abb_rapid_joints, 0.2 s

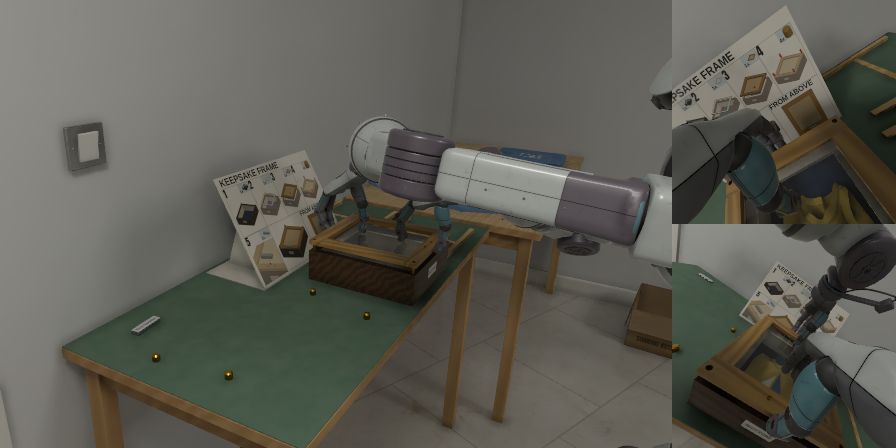R joints 73 38 -40 128 28 -95 49, 692 -122 120, 15 1 -99, 99 8 15, 75, tips 21 10 153, 30 105 155, 5 106 154. L joints 127 10 -102 70 72 -69 70, 906 -111 119, -14 -2 -99, -99 -7 14, 75, tips 21 -10 153, 29 -106 154, 6 -106 154. Torso joints 370. Base. Camera 200 1128 637, 48 -81 -34, -85 -52 3
T_ROB_R: MoveAbsJ [73.5,38.5,-39.8,128.1,28.1,-94.9,48.9], vmax, fine, tool0;
T_ROB_R: g_MoveTo 75.4;
T_ROB_R: Set_thumb [21.0,9.7,153.4];
T_ROB_R: Set_index [29.8,105.5,154.6];
T_ROB_R: Set_middle [5.5,105.6,154.3];
T_ROB_L: MoveAbsJ [127.5,10.0,-102.0,69.6,72.0,-69.2,69.7], vmax, fine, tool0;
T_ROB_L: g_MoveTo 75.3;
T_ROB_L: Set_thumb [21.3,-10.0,153.4];
T_ROB_L: Set_index [29.4,-105.6,154.1];
T_ROB_L: Set_middle [5.6,-105.8,154.2];
Set_torso [370.4];
Set_base [0.0,0.0,0.0];

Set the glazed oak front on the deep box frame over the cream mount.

T_ROB_R: MoveAbsJ [73.7,38.5,-39.7,127.8,27.8,-94.7,48.7], vmax, fine, tool0;
T_ROB_R: g_MoveTo 60.6;
T_ROB_R: Set_thumb [23.0,28.7,152.4];
T_ROB_R: Set_index [29.7,105.0,154.7];
T_ROB_R: Set_middle [5.5,105.8,154.3];
T_ROB_L: MoveAbsJ [127.6,10.2,-101.9,70.3,72.1,-69.5,70.2], vmax, fine, tool0;
T_ROB_L: g_MoveTo 60.2;
T_ROB_L: Set_thumb [21.4,-10.1,153.4];
T_ROB_L: Set_index [29.6,-97.3,154.6];
T_ROB_L: Set_middle [5.6,-95.3,153.2];
Set_base [0.0,-0.2,0.0];
